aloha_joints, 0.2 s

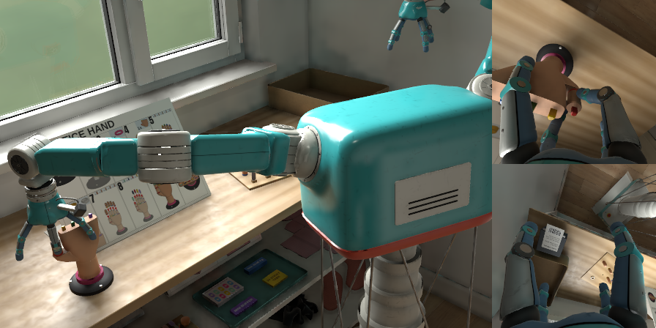R joints 130 78 -93 92 -57 105 131, 438 -324 328, 0 0 -100, 0 100 0, 126, tips 0 -73 123, 72 0 123, 0 72 123, -72 0 123. L joints 85 137 -102 78 -67 82 137, 121 773 132, 1 0 -100, -100 -6 -1, 16, tips 0 14 121, 76 0 121, 0 -15 122, -75 0 122. Torso joints 299. Base. Camera -936 692 797, 84 -28 -46, -35 -93 -7
[1.479, 2.399, -1.784, 1.356, -1.166, 1.429, 2.389, 0.13, 0.000, 0.014, 0.121, 0.076, 0.000, 0.121, 0.000, -0.015, 0.122, -0.075, 0.000, 0.122, 2.263, 1.362, -1.627, 1.602, -0.999, 1.831, 2.293, 1.00, 0.000, -0.073, 0.123, 0.072, 0.000, 0.123, 0.000, 0.072, 0.123, -0.072, 0.000, 0.123, 0.299, 0.000, 0.000, 0.000]

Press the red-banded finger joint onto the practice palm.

[1.479, 2.400, -1.786, 1.358, -1.167, 1.429, 2.389, 0.16, 0.000, 0.017, 0.121, 0.075, 0.000, 0.122, 0.000, -0.017, 0.122, -0.075, 0.000, 0.122, 2.263, 1.363, -1.627, 1.603, -0.999, 1.831, 2.294, 1.00, 0.000, -0.073, 0.123, 0.072, 0.000, 0.123, 0.000, 0.072, 0.123, -0.072, 0.000, 0.123, 0.298, 0.000, 0.000, 0.000]
